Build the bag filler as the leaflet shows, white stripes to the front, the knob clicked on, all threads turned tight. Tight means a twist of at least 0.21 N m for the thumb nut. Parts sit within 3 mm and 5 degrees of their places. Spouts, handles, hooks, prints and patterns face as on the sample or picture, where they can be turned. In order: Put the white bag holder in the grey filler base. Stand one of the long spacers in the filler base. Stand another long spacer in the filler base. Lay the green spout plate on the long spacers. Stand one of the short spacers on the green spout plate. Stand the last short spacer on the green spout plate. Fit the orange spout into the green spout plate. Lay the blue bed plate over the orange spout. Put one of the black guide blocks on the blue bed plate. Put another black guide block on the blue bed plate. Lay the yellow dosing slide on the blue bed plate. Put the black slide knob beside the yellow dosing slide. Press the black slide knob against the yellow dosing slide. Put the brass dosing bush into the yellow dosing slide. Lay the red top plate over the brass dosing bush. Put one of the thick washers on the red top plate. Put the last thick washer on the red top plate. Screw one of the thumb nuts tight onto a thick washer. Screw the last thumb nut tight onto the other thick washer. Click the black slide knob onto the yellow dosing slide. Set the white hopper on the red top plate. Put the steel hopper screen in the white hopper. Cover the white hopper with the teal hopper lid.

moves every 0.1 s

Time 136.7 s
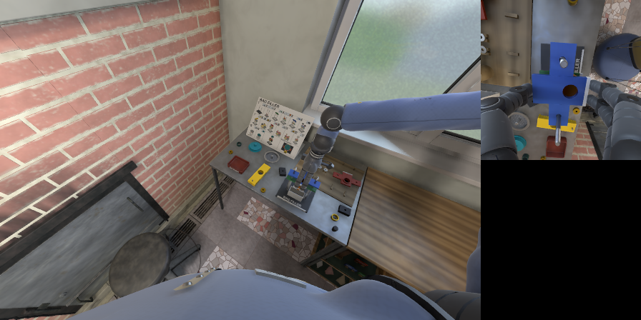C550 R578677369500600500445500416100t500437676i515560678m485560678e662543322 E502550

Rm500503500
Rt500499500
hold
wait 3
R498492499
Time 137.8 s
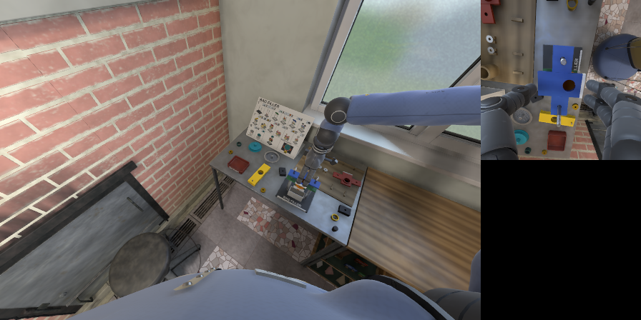C550 R579667369500600500445500416085t500446677i515553678m485553678e664539319 E502550

R525464487t500503500i500488500m500488500e521483468
R538477483500499499500t500503500i500488500m500488500e527493459
R545494480t500510500i500488500m500488500e529505455
R547507479499499500500t500512500i500495500m500495500e528511453
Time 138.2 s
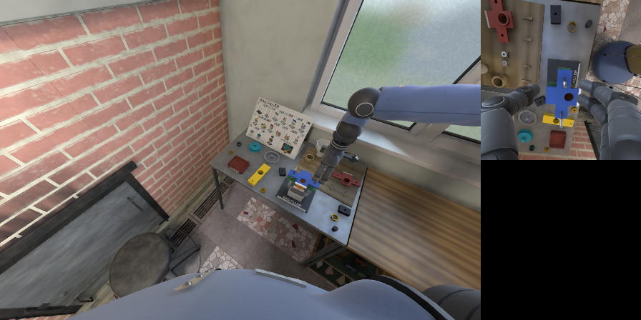C550 R594658363500600501446501416066t500452677i515540678m485540678e674535303 E502550

R546514479t500511500i500495500m500495500
R545518480500499499500t500506499i500493499m500493499
R545519480t500503500i500498500m500498500
R544521480t500508499i500494499m500494499
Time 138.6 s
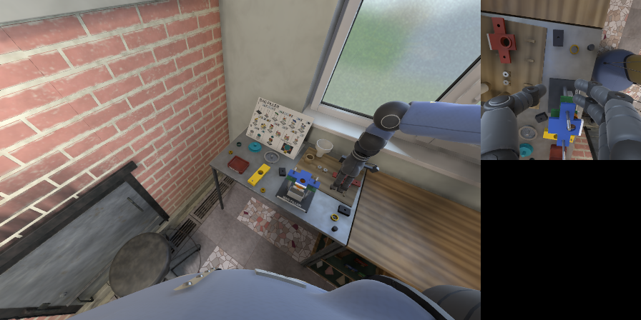C550 R610664355500600500447500415050t500462676i515534678m485534678e684542283 E502550

R542522481t500501500i500502500m500502500
R540527482500499500500e511513464
R537532483e509511469
R532537486
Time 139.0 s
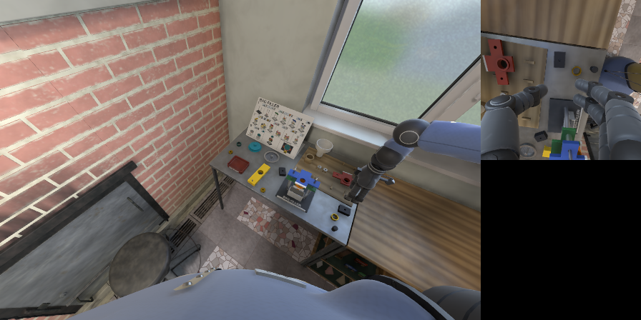C550 R630677347499600500448499415049t500464676i515535678m485535678e688547269 E502550

R526541488501499499500
R519545491
R514548492
R507543495e497510511
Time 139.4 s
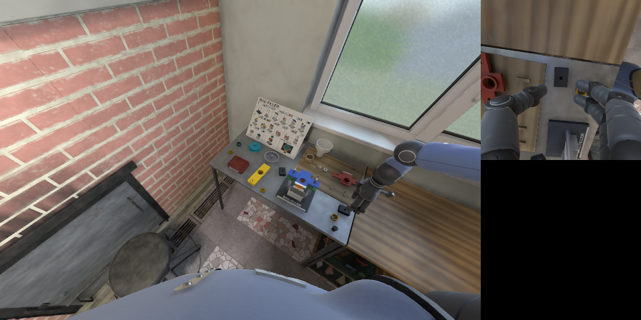C550 R640697343500600500449500414049t500464676i515535678m485535678e689553267 E502550

R503536498501499500500e496508514
R500525500e496508512
R499516499e498509505
R499507498
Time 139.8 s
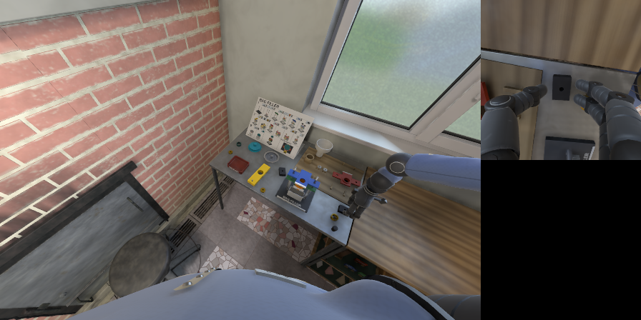C550 R641709342500600500450500414049t500463676i515535678m485535678e688556271 E502550

hold
hold
hold
hold
R499502499
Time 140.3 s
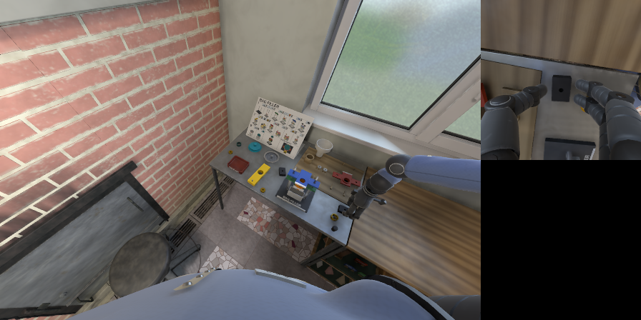C550 R641710342500600500449500414049t500463676i515535678m485535678e688556271 E502550

R499506498e499506502
R499510498t500504500i500497500m500497500e499511501
R499511498t500501500i500499500m500499500e498511503
R499510499t500506499i500495499m500495499e498510503
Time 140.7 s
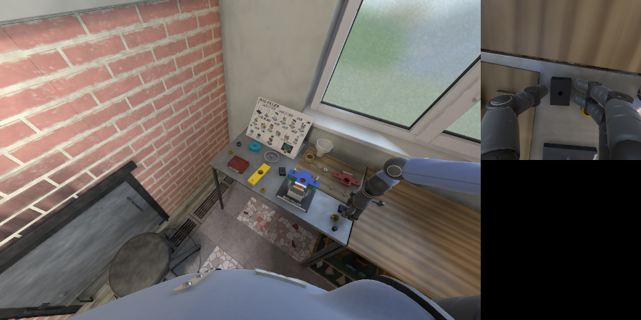C550 R641714342500600500449500414046t500466676i515534678m485534678e687559272 E502550

R499507500500500500500t500499500i500500501m500500501e499509501
R499503499
Rt500497501i500502501m500502501
hold
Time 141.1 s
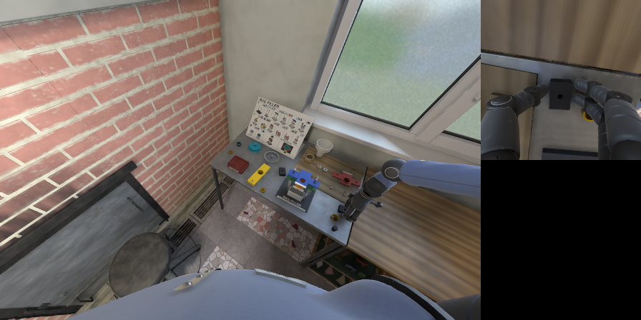C550 R641717342500600500449500414047t500465676i515534679m485534678e687561272 E502550

Rt500503501i500495500m500495500
Rt500505500i500494500
Rt500505500i500494500m500494500
Rt500506500i500494500m500494500
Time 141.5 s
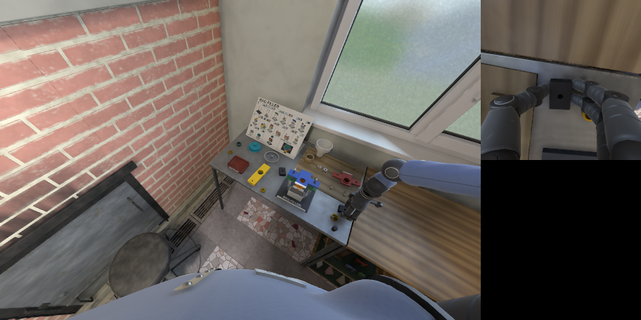C550 R641717342500600500449500414038t500469677i515529679m485529678e687561272 E502550

Rt500501500i500498500m500494500
Rt500505499i500496499m500496499
Rt500513496i500490497m500491497
Rt500522492i500484494m500486494
Rt500522491i500483494m500484494
Rt500523492i500482494m500483494
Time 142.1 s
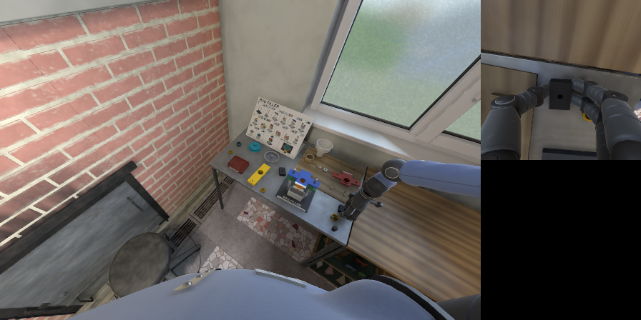C550 R641717342500600500449500414034t500471676i515527678m485527678e687561272 E502550

Rt500522492m500483495
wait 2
R499491499
R499483499
R499472499500501500500
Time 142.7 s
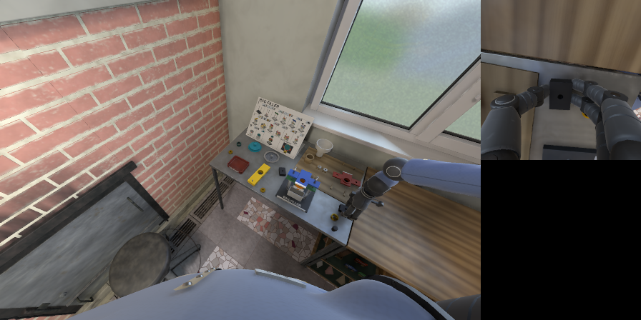C550 R641714342500600500449500414034t500471676i515527678m485527678e688560270 E502550

R498463499
R495452501
R492446502
R486444504499501500500e502485495
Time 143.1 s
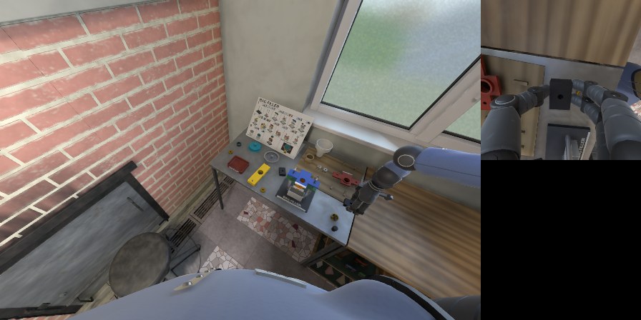C550 R639695343500600501449500414034t500471676i515527678m485527678e690556263 E502550

R480445506e500486501
R473447510499501499500
R468452511
R463456513500501500500
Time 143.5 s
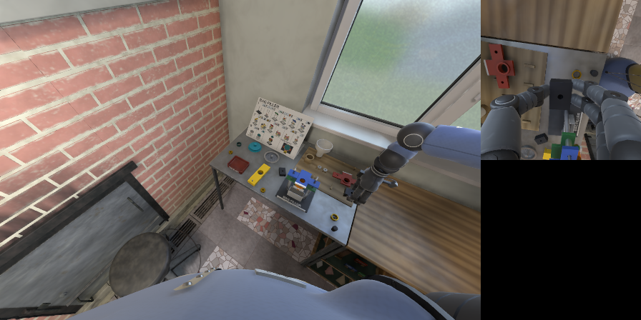C550 R629674346500600500447500415034t500471676i515527678m485527678e689551266 E502550

R458459514
R455464514499501500500
R453467516e486483543
R452470517
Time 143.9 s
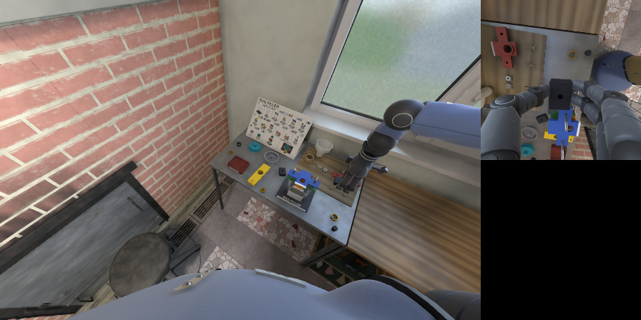C550 R612659353500600500446501416034t500471676i515527678m485527678e685546281 E502550

R452473517500501500500
R455482515e480481541
R461492512500501501500e478473537
R476502507e485479523
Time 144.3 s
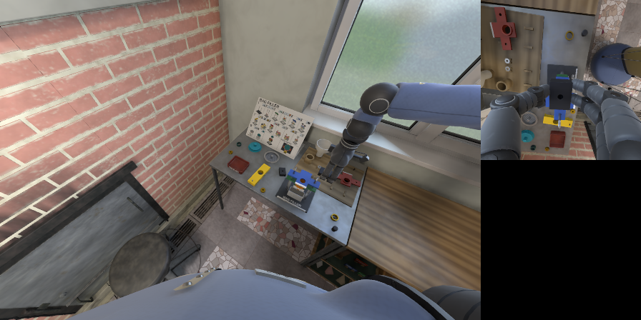C550 R594651360501600500445501416034t500471676i515527678m485527678e676536299 E502550

R489508502e493493510
R498507499
hold
R499499499500500500500
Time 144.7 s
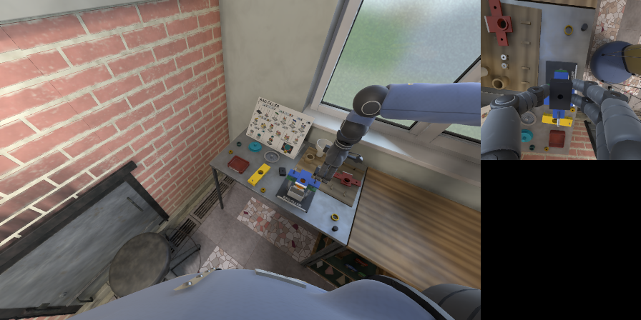C550 R592654360500600500445500417034t500471676i515527678m485527678e674534302 E502550

hold
hold
hold
hold
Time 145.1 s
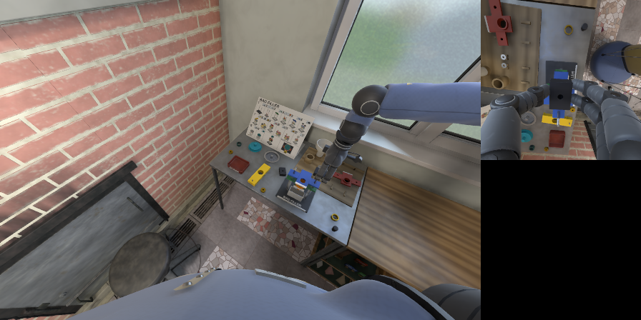C550 R591654361500600500445500417034t500471676i515527678m485527678e674534303 E502550

hold
hold
hold
hold
R498502499
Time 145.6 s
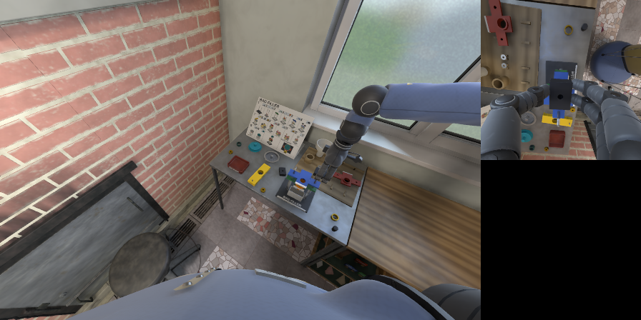C550 R591654361500600500445500417034t500471676i515527678m485527678e674534303 E502550

R499506499
R499507499
R499506499
R499504499
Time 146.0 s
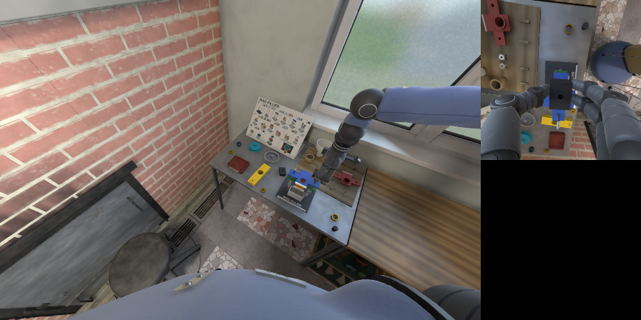C550 R591657361500600500445500417034t500471676i515527678m485527678e674535304 E502550

R499503498
R499503498
R499503499
hold
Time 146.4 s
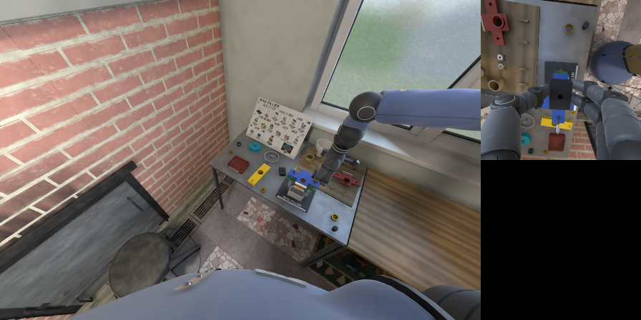C550 R591659360500600500445500417034t500471676i515527678m485527678e674536304 E502550

hold
hold
R499503499
R499508499
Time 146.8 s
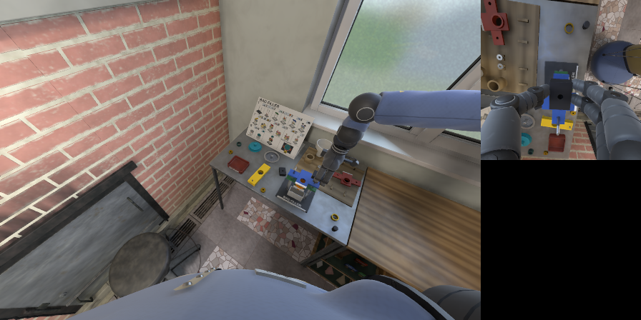C550 R591661361500600500445500417034t500471676i515527678m485527678e674537304 E502550

R499510499
R498508499
R498507498
R499504498
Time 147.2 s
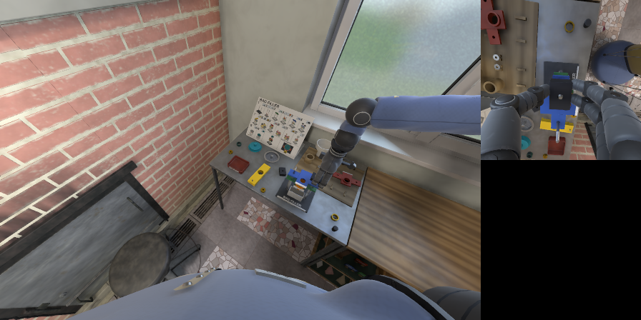C550 R591665360500600500445500417034t500471676i515527678m485527678e673539305 E502550

R499501499500500500500
R499499499
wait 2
R499503499
R499507499
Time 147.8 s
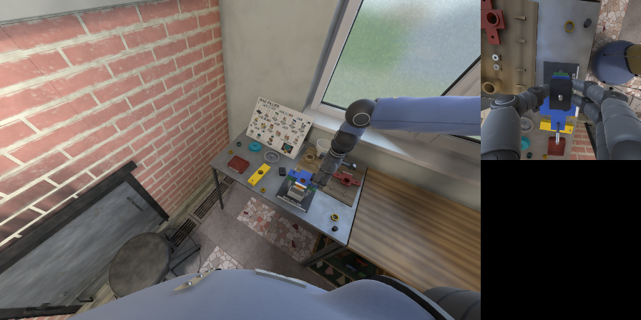C550 R591666360500600500445500417034t500471676i515527678m485527678e673540305 E502550

R499510499e500503501
R499510499
R498508499
R499506499
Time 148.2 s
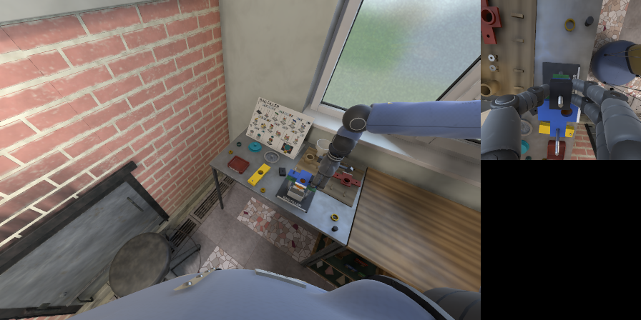C550 R591671360500600500445500417034t500471676i515527678m485527678e673541307 E502550

R499502499
hold
hold
Rt500511497i500491498m500491498
Rt500499500i500499500m500499500
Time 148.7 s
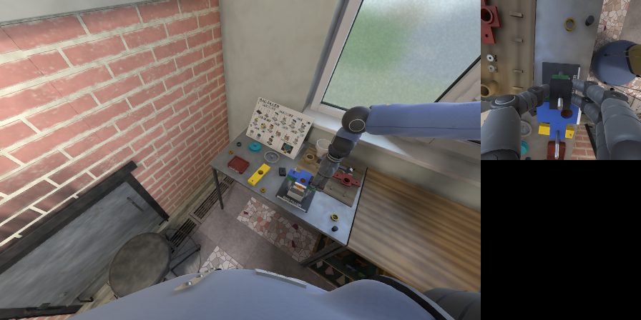C550 R591672360500600500445500417034t500471676i515527678m485528678e673542307 E502550

Rt500498500i500501500m500501500
Rt500498500i500503500m500503500
Rt500498500i500504500m500504500
Rt500497500i500504500m500504500
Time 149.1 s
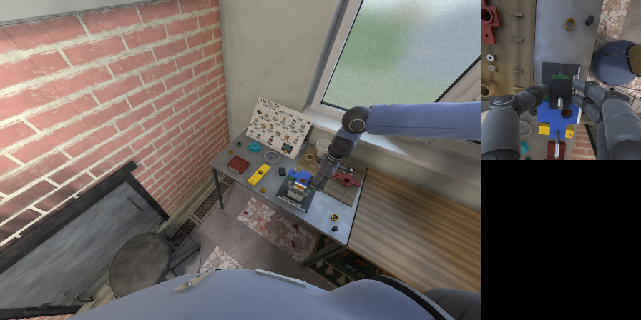C550 R591672360500600500445500417040t500468677i515530678m485530678e673542307 E502550

Rt500498500i500504500
Rm500502500
hold
Rt500499500
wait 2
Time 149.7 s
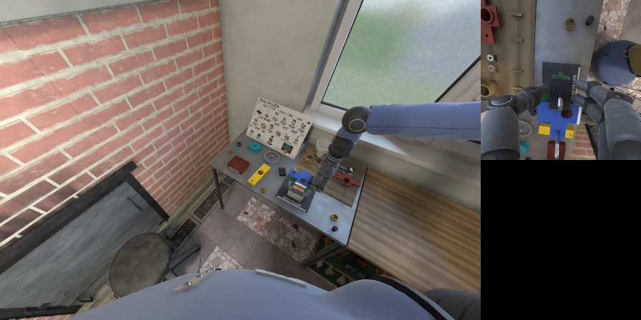C550 R591672360500600500445500417046t500465677i515534679m485533678e673542307 E502550

R499492499t500498500i500501500m500502500
R499484499
R498472499
R498464500500501500500
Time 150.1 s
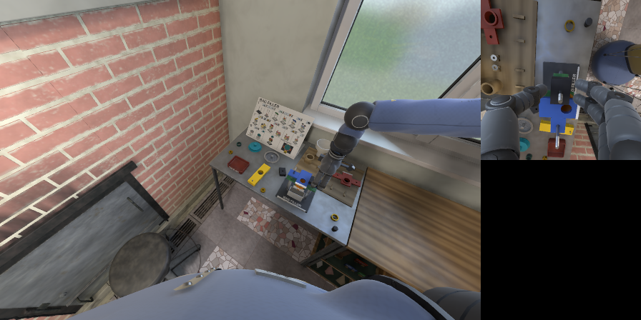C550 R591668360500600500445500417049t500463677i515535679m485535678e673539305 E502550

R494460507499507500500e499482499
R489462516499513500500e492480509
R481474532500517499500
R476491542500518499500
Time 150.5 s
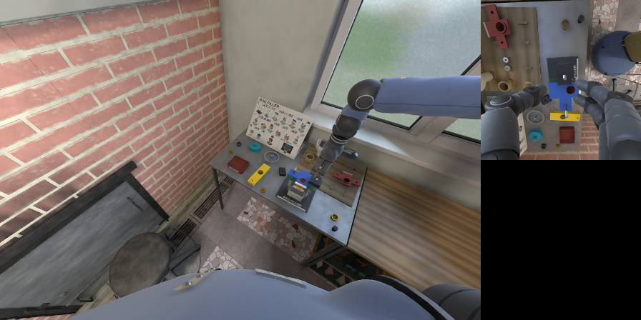C550 R589652366500600500435500424050t500463677i515535679m485535678e670532310 E502550

R473503547500517500500
R474509546500516500500e470503539
R475514543500515500500e470505537
R476518542501515500500
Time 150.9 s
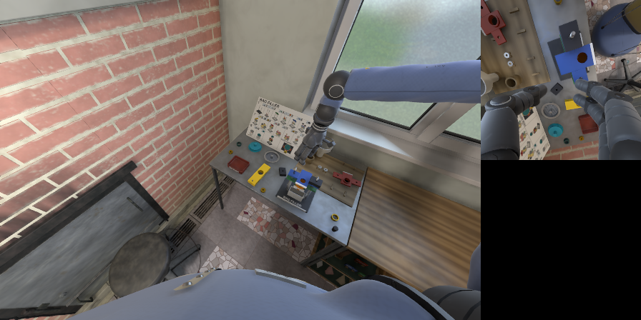C550 R577655388500600499416499445050t500463677i515535679m485535678e657532327 E502550

R478525539501516500500
R479532536502517500500
R482539531502517500500
R486544525501517500500e479528521
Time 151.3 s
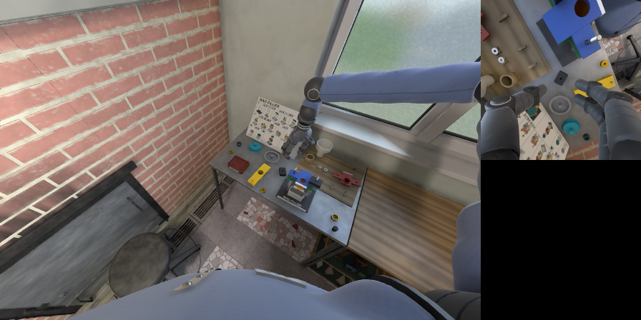C550 R569668403500600499406500467050t500463677i515535679m485535678e645541340 E502550

R490549517501517500500
R493550511502516500500
R496553504502515500500
R499552501502514500500e491535505
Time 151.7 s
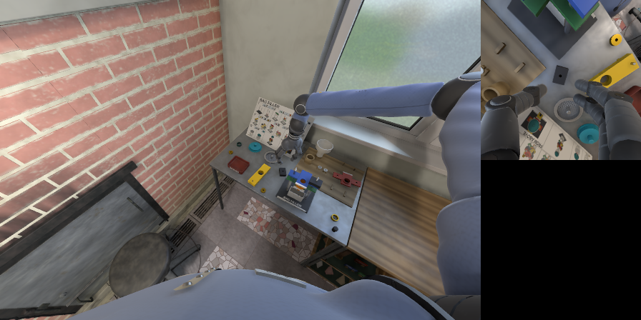C550 R566688409500600499401500488050t500463677i515535679m485535678e638555346 E502550

R500548498501512500500
R500540498501510500500
R501528498501507500500
R500517499502505500500
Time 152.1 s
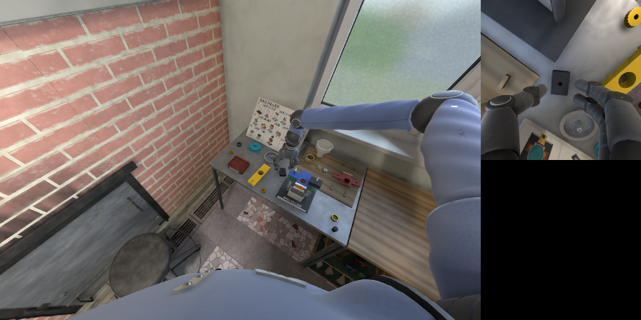C550 R566708409500600499400500505050t500463677i515535679m485535678e634567347 E502550

R500507499
hold
R499499499500500500500
R499499499
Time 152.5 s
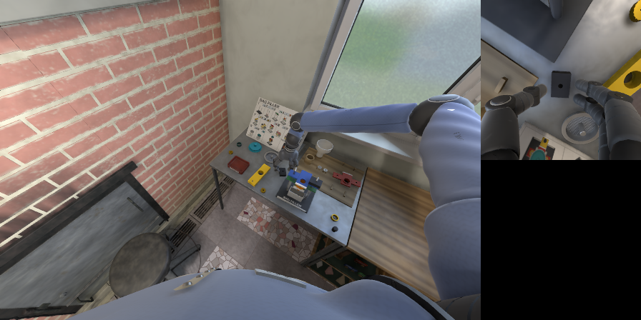C550 R566710410500600500400500508050t500463677i515535679m485535678e634568347 E502550

hold
hold
R499502498
R499507498t500501500i500499500m500499500
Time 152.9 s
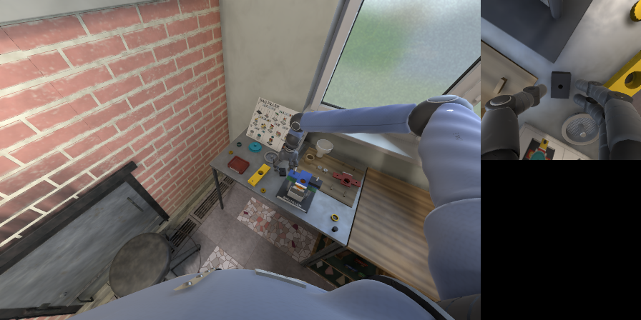C550 R566712409500600500400500508050t500463677i515535679m485535678e634569347 E502550

R500511499
R500512499
R499510499t500501500
R499507499
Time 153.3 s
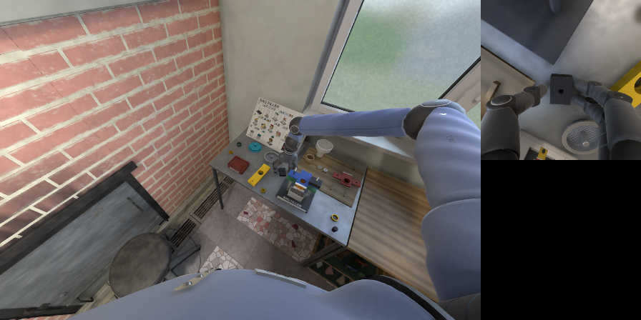C550 R566717409500600500400500508048t500464677i515534679m485534678e633572347 E502550

R499503499
hold
hold
Rt500505500i500494500m500494500
hold
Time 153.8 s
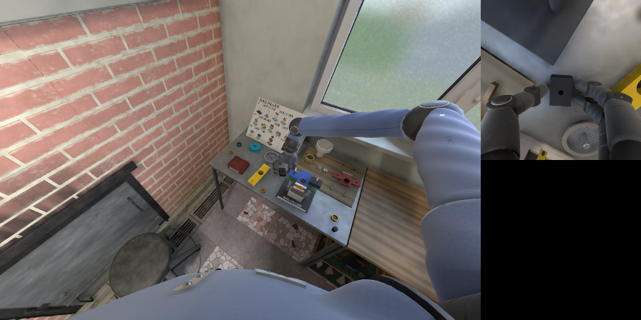C550 R566717409500600500400500508046t500465677i515533679m485533678e633573347 E502550

Rt500505500i500494500m500494500
Rt500505500i500494500m500494500
Rt500501500i500498500m500499500
Rt500508498i500493498m500494498
Rt500516495i500487496m500488496
Rt500523492i500483494m500483495
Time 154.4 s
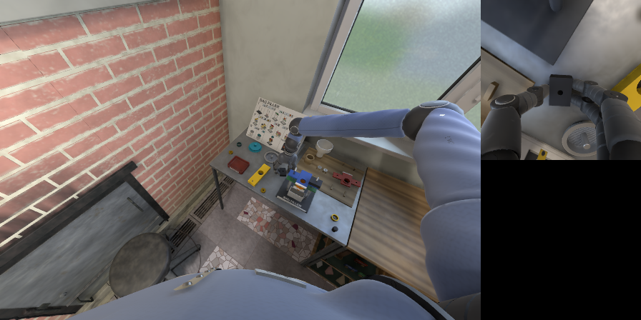C550 R566718409500600500400500508035t500470677i515527678m485528678e633573347 E502550

Rm500484495
Rt500522492i500482494m500483495
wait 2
R499492499
R499485499500499500500
